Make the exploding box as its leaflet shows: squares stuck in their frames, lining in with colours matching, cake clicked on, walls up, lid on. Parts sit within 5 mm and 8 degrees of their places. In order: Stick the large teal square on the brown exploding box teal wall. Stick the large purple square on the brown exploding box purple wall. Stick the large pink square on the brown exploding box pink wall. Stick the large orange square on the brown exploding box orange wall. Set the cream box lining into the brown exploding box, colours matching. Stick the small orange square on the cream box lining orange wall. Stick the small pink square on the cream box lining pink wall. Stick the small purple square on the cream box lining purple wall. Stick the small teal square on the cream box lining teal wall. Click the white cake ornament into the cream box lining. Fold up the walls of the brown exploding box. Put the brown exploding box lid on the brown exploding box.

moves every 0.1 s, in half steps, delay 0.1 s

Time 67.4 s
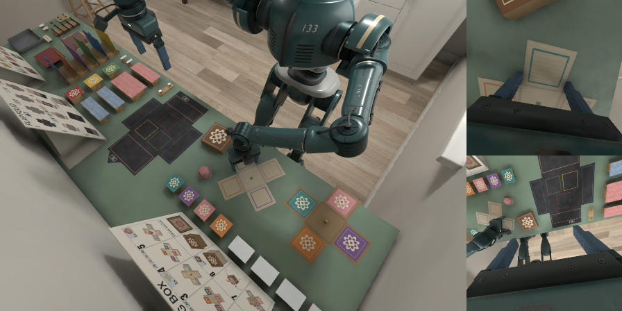C560 R431611395500600500426500567110e448572467 L494709354500600500592500538082e561630331

hold
hold
L500504500500496500500
L500504500500492500500
L506504508499488502500
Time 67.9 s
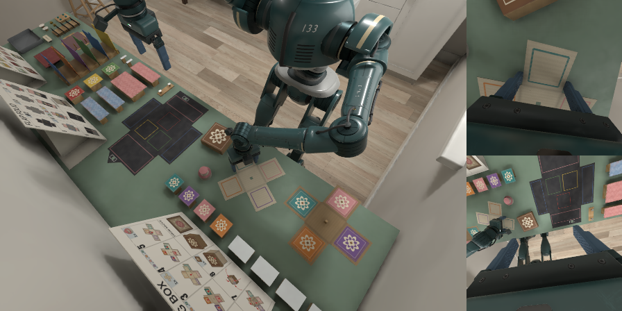C560 R431611395500600500426500567110e448572467 L494709355500600500592500540082e561630331

L514504521499482502500
L524504531500478500500
L529504539500476500500
L529504539500476500500
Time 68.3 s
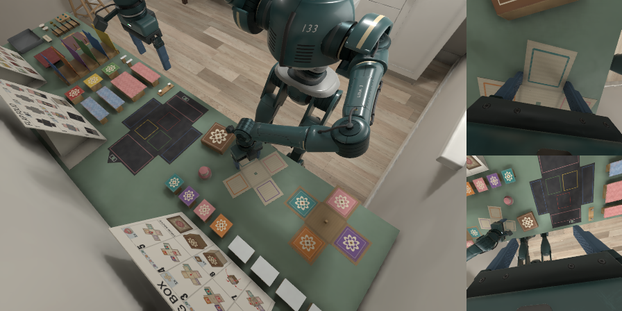C560 R431611395500600500426500567110e448572467 L497709359500600500586500552082e562630331

L529504535500476500500
L520504523500478500500
L509504511500484500500
L503504503500490500510
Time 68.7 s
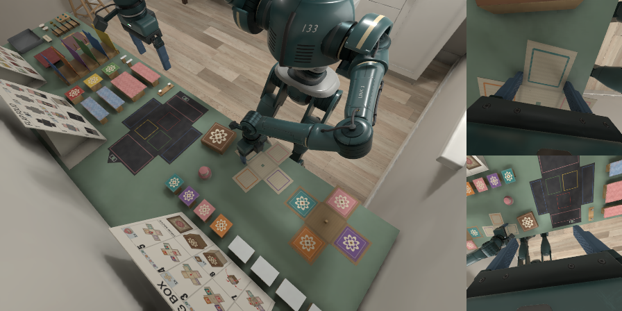C560 R431611395500600500426500567110e448572467 L502709366500600500576500565082e564630330

hold
hold
hold
L498498499e498490499
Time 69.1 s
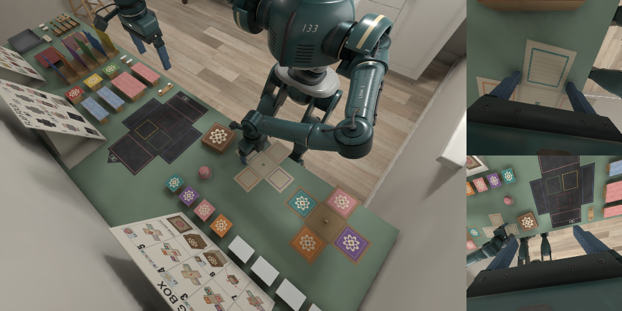C560 R431611395500600500426500567110e448572467 L502709366500600500574500567091e564630330

L498490499
L500486500500524500500
L500492500499564502500
L500498500500594500500
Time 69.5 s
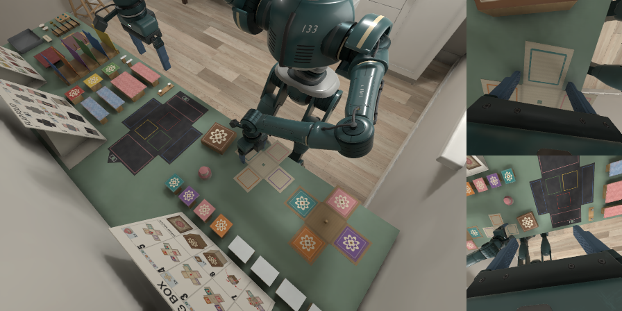C560 R431611395500600500426500567110e448573467 L502707366500600500582500557092e564629330

L498500499500604500500
L498500499500606500500
L500500500500606500500
L500500500500604500500e496484501
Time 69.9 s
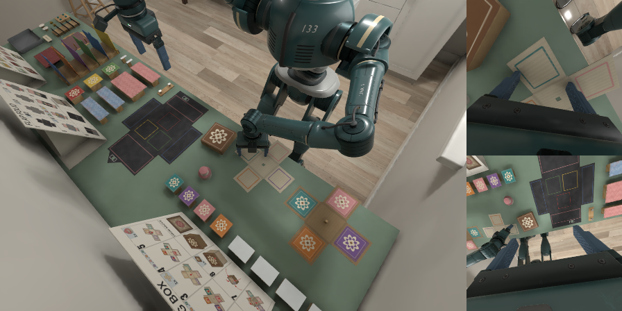C560 R431611395500600500426500567110e448573467 L502707366500600500599500484092e563627330

L500500500498606499500
L506498502498584499500
L515500505500542500500
L534500507
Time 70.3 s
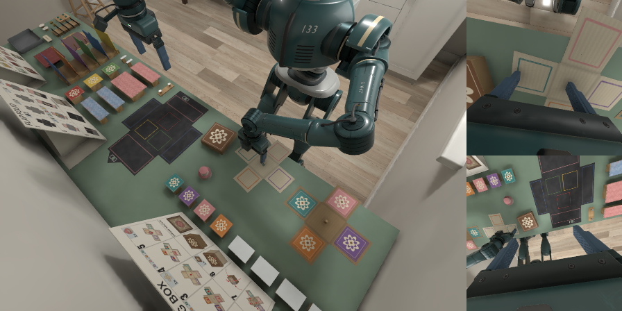C560 R431611395500600500426500567110e448573466 L503707366500600500568500427092e563625330

L555500512
L572500517
L586502521
L590502521
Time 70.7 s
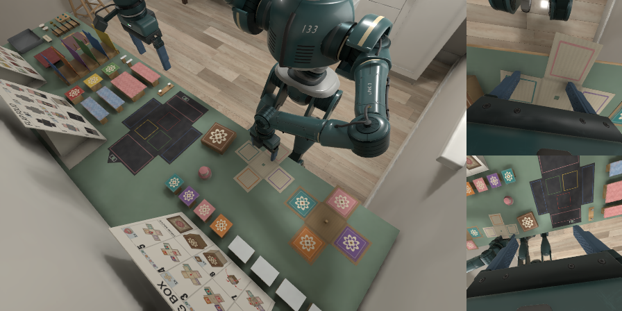C560 R431611395500600500426500567110e448573466 L516707369500600500567500426092e570624328

L582500518
L563500514
L541500511
L523500505
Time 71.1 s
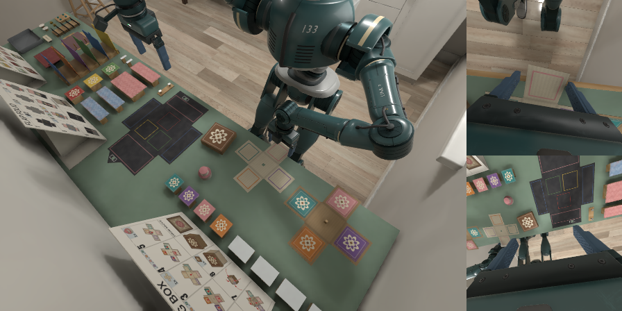C560 R431611395500600500426500567110e448573466 L531707373499600500567500426092e582624325

hold
hold
hold
hold
hold
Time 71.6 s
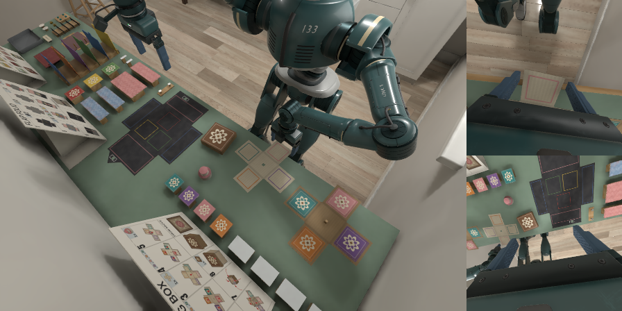C560 R431611395500600500426500567110e448573466 L533707373500600500567500426092e584625325

L500506500500502500500
L498512499
L500516500
L500516500
hold
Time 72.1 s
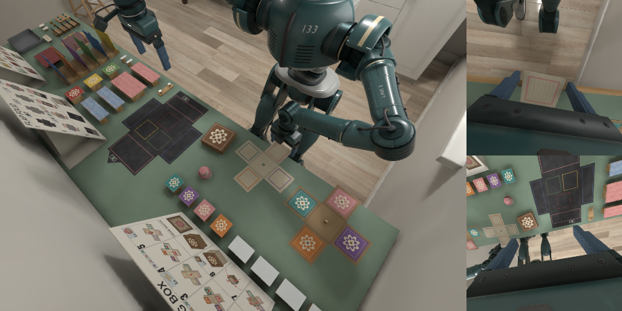C560 R431611395500600500426500567110e448573467 L533709373500600500567500426092e584626325

hold
L500500500
L500500500500500500480
hold
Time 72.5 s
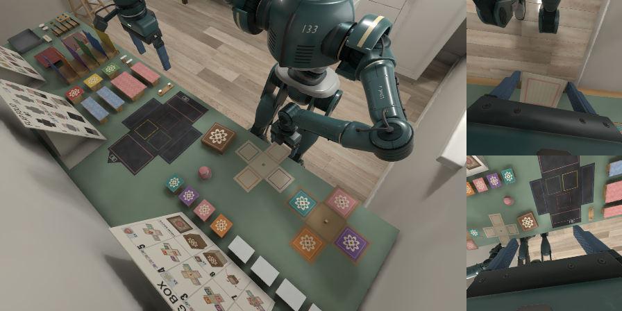C560 R431611395500600500426500567110e448573466 L533710373500600500567500426091e584626325

hold
hold
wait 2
L500490500
L503480497
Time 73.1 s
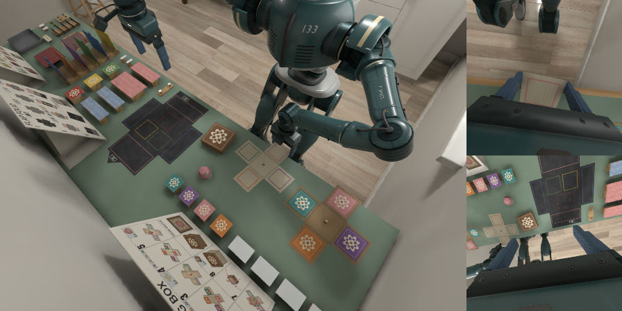C560 R431611395500600500426500567110e448573466 L533710373500600500567500426081e584626325

L513468485
L527464469
L545470445e587472503
L561482427500498500500e612476511
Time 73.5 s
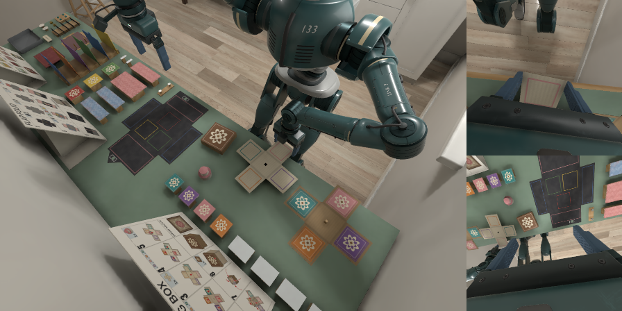C560 R431611395500600500426500567110e448573466 L536704370500600500567500426081e590623325

L571494418
L573500417499498497500
L573502417499498497500
L572502414
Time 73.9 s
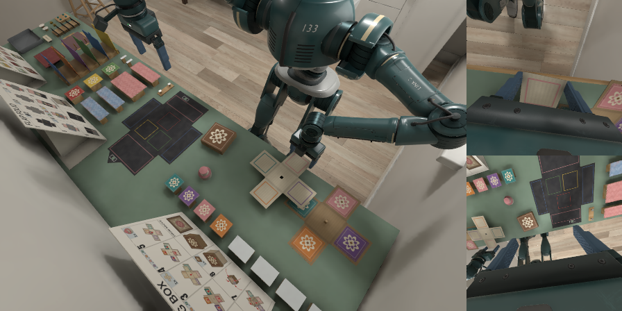C560 R431611395500600500426500567110e448572467 L550702354500600500568501426081e616620329

L574502415498498499500
L574502415498496499500
L571502416
L568504419
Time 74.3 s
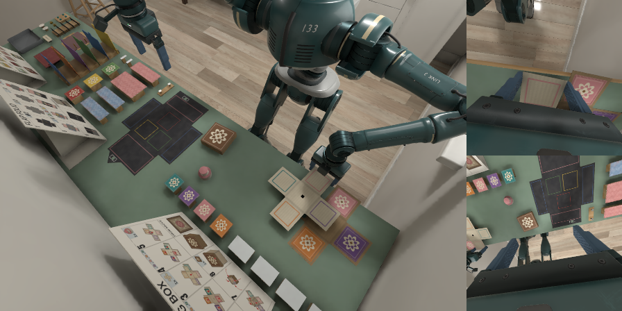C560 R431611395500600500426500567110e448572467 L566702335499600500569500428081e637623340

L560504431
L549506445
L534504460
L521504475
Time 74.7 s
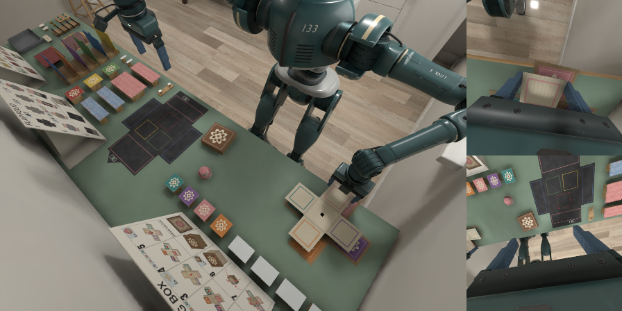C560 R431611395500600500426500567110e448572467 L578703320499600500569501428081e645625347

L508502488
L501500498500498500500
hold
L500500500
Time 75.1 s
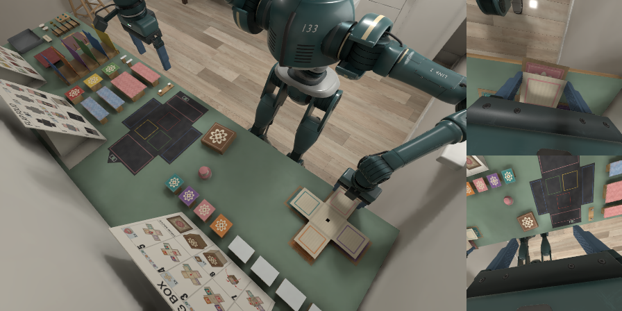C560 R431611395500600500426500567110e448572467 L581704317500600500570500428081e646625348

hold
L500500500
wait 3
L499506502
L499514504
L497514501
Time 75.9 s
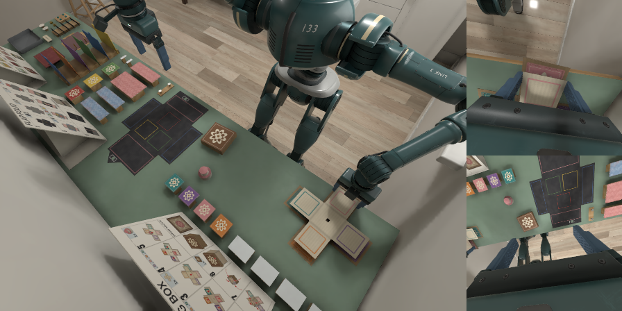C560 R431611395500600500426500567110e448572467 L581705317500600500570500428081e646625348

L498512499
L500510500
L502510501501500498500
L500508500504500495500
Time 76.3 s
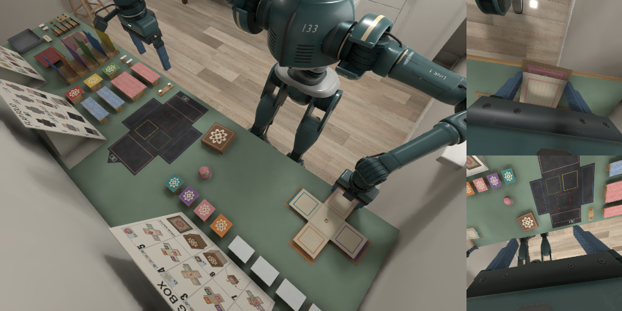C560 R431611395500600500426500567110e448572467 L581707318500600500570500428081e645625347

L500506500509500492500
L500502500506500494500
L500500500
hold
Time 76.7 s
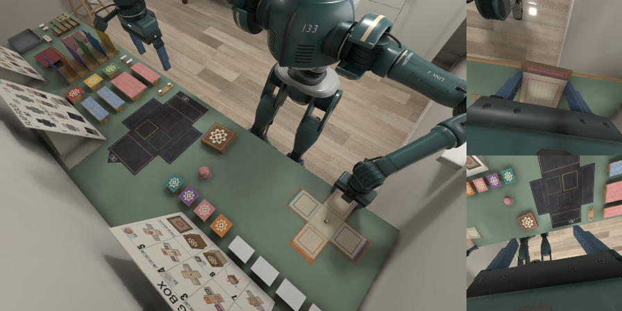C560 R431611395500600500426500567110e448572467 L581708318504600504570500429081e642624344

hold
hold
L483500513500496500500
L466500527500490500500
L453500535500488500500
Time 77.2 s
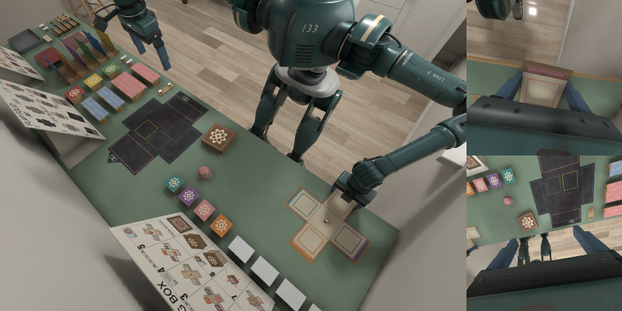C560 R431611395500600500426500567110e448572467 L580708319504600504571500429081e641624344

L445500539502490501500
L442500542
L437500547
Re500502500 L431500549e440492466
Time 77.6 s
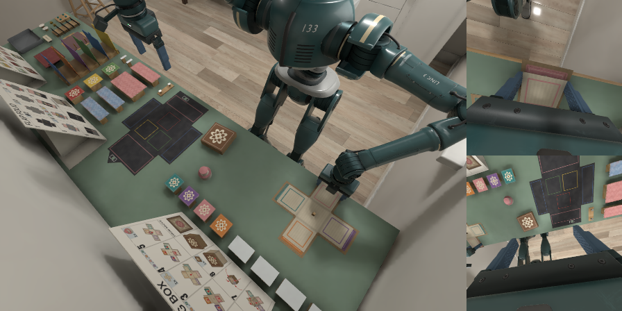C560 R431611395500600500426500567110e448572467 L569708327504600505575500434081e634624338

L429500551e428490464
L426500552
L426500554
L426500554
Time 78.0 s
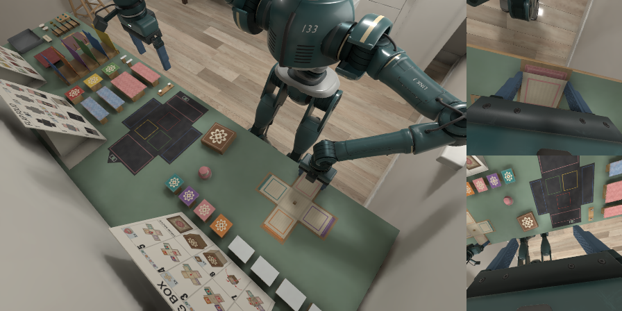C560 R431611395500600500426500567110e448573467 L554708337504600505575500434081e619622331

L426500554
L431500549
L435500546
L443500540
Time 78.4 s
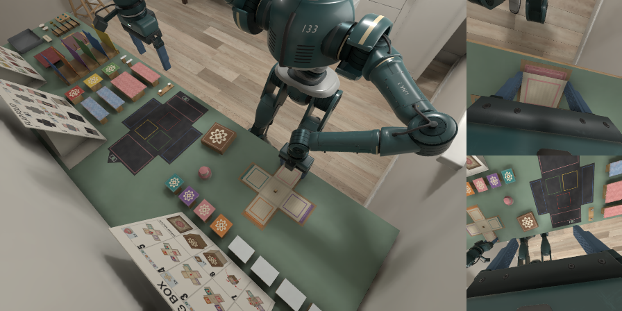C560 R431611395500600500426500567110e448573467 L538708349504600505575500434081e601623326

L450500536e435500498
L459500529
L468500521500500500513
L484500512
